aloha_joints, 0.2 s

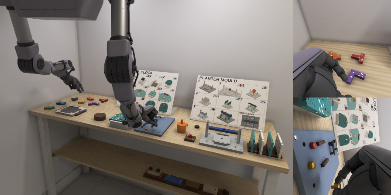R joints -30 6 70 -118 -34 97, 258 -350 57, 22 -68 -70, 97 7 24, 3, tips 16 32 125, 21 55 126, 5 45 64, -12 43 56, -28 40 51. L joints 7 2 80 23 -48 16, 530 207 135, 5 -51 -86, -97 -24 8, 15, tips 15 -25 125, 22 -67 125, 5 -43 74, -11 -40 66, -27 -37 59. Torso joints 790. Base. Camera -785 -449 511, 95 14 -28, 15 -99 2
[0.118, 0.031, 1.394, 0.405, -0.841, 0.284, 0.15, 0.015, -0.025, 0.125, 0.022, -0.067, 0.125, 0.005, -0.043, 0.074, -0.011, -0.040, 0.066, -0.027, -0.037, 0.059, -0.524, 0.099, 1.225, -2.063, -0.601, 1.690, 0.03, 0.016, 0.032, 0.125, 0.021, 0.055, 0.126, 0.005, 0.045, 0.064, -0.012, 0.043, 0.056, -0.028, 0.040, 0.051, 0.790, 0.000, 0.000, 0.000]

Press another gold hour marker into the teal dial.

[0.118, 0.031, 1.393, 0.405, -0.840, 0.284, 0.15, 0.014, -0.026, 0.124, 0.022, -0.067, 0.126, 0.005, -0.044, 0.074, -0.011, -0.040, 0.066, -0.027, -0.038, 0.060, -0.511, 0.112, 1.133, -2.169, -0.694, 1.753, 0.00, 0.017, 0.039, 0.123, 0.020, 0.049, 0.124, 0.005, 0.044, 0.066, -0.012, 0.042, 0.059, -0.028, 0.039, 0.053, 0.790, 0.000, 0.000, 0.000]
